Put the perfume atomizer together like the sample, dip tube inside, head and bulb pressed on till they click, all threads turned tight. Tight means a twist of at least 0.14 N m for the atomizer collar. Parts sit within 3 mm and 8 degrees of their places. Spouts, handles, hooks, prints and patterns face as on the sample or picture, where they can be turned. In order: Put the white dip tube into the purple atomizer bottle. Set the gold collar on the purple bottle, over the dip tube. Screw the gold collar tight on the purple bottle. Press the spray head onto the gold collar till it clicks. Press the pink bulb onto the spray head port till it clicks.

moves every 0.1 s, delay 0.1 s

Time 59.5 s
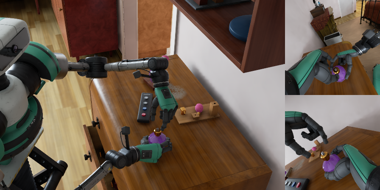C539 R518743485525538589596500474066t515506624i523586625m506588625r490542556l478542551e420739392 L518723489477596485445500584033t515486625i515419627m506457579r490460566l478461559e453711559

Lt500520497i506483497m501445532
Li504489498m502456512
Lm501480500
hold
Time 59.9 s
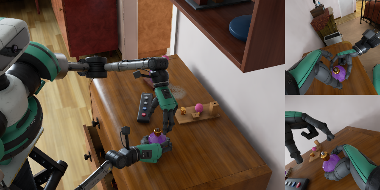C539 R518743485525538589596500474066t515506624i523586625m506588625r490542556l478542551e420739392 L518723489477596485445500584096t515511623i523396624m506402626r490460566l478461559e453711559

Lt500498500i501505501m500500499
L500501500500493499500t500493501i500511501m500507500
L499501500501484499500t500488501i500515501m500513500
L498501500502478498500t500485501i500512500m500513500
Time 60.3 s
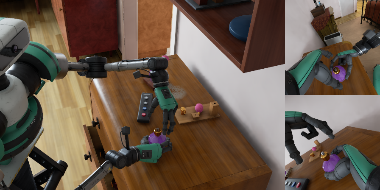C539 R518743485525538589596500474066t515506624i523586625m506588625r490542556l478542551e420739392 L518723488478596484442500582096t515510623i524400625m506397625r490460566l478461559e452711559

L498501500502475498500t500486501i500512500m500512500
L498501500502474498500t500487500i500512500m500512500
L499501500503473498500t500487500i500512500m500512500
L499501500503473498500t500489500i500505500m500512500
